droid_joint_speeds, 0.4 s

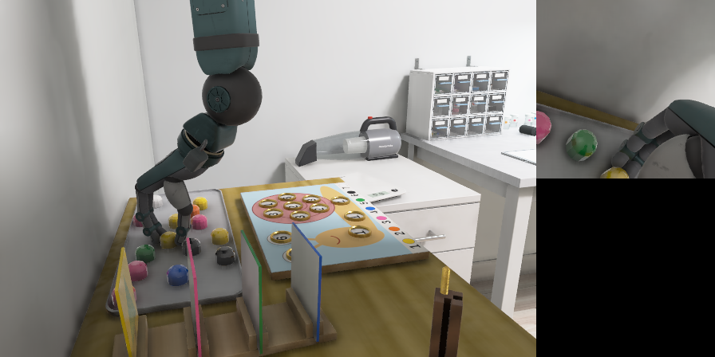R joints 19 87 95 -40 0, 521 -140 822, 2 -1 -100, 95 -32 2, 23, tips 15 26 124, 21 64 125, 4 63 126. Torso joints 919. Camera 323 413 1085, 7 -95 -30, -100 -7 -4

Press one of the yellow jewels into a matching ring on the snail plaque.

[0.00, -0.09, 0.11, -0.02, 0.00, 0.95, 0.003, 0.028, -0.006, -0.002, -0.019, -0.006, 0.000, -0.009, -0.001, 0.000]
